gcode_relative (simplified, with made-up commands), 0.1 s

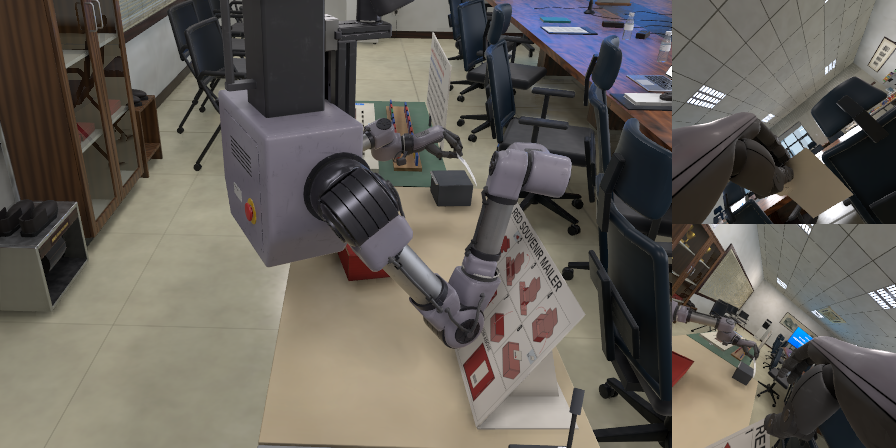R 469 -78 1131, 28 50 -82, 41 71 57, 50, tips 15 14 125, 23 79 125, 5 80 126, -14 79 122, -35 80 109. L 683 408 976, 77 -33 -54, -50 22 -84, 0, tips 15 -43 122, 21 -52 125, 5 -52 125, -11 -46 120, -28 -49 110. Base. Camera -366 -1012 1664, 37 80 -47, 91 -41 1

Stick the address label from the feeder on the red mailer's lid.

T2 G91 G1 X-1.7 Y-22.7 Z2.1 A0.1 B0.3 C-1.2 S0.4
